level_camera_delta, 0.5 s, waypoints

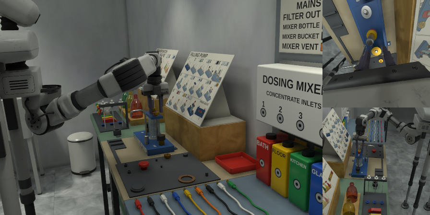R -40 319 1321, 0 100 0, 96 0 29, 36. Base. Camera 485, -1 23 97, 100 5 0

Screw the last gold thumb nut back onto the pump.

R512455455499415500510
